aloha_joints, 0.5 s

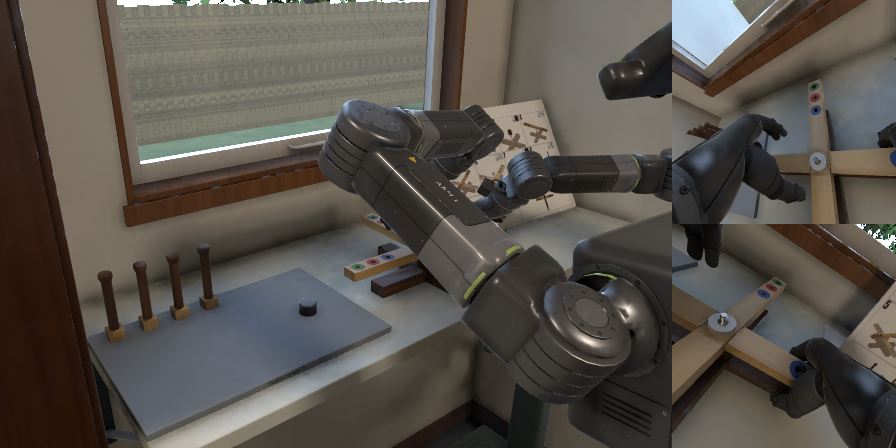R joints 98 45 -89 111 62 -66 69, 539 -118 899, -2 18 -98, 99 10 0, 30, tips 15 23 124, 21 68 125, 5 68 125, -12 68 121, -27 65 109. L joints 125 12 -103 94 81 -93 108, 526 25 998, 0 0 -100, -86 -51 0, 82, tips 15 3 124, 23 -93 126, 6 -95 125, -10 -40 66, -21 -39 60. Torso joints 205. Base. Camera -246 672 1406, 79 -48 -37, -52 -85 -1
[2.190, 0.218, -1.805, 1.637, 1.422, -1.630, 1.889, 0.85, 0.015, 0.003, 0.124, 0.023, -0.093, 0.126, 0.006, -0.095, 0.125, -0.010, -0.040, 0.066, -0.021, -0.039, 0.060, 1.718, 0.793, -1.555, 1.929, 1.076, -1.144, 1.201, 0.31, 0.015, 0.023, 0.124, 0.021, 0.068, 0.125, 0.005, 0.068, 0.125, -0.012, 0.068, 0.121, -0.027, 0.065, 0.109, 0.205, 0.000, 0.000, 0.000]

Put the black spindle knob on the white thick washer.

[2.200, 0.589, -1.886, 1.901, 1.318, -1.549, 1.786, 0.50, 0.015, -0.013, 0.124, 0.023, -0.076, 0.126, 0.006, -0.079, 0.125, -0.010, -0.040, 0.066, -0.021, -0.039, 0.059, 1.718, 0.793, -1.555, 1.930, 1.074, -1.144, 1.202, 0.16, 0.017, 0.057, 0.112, 0.020, 0.050, 0.119, 0.005, 0.059, 0.121, -0.012, 0.064, 0.120, -0.027, 0.065, 0.109, 0.205, 0.000, 0.000, 0.000]
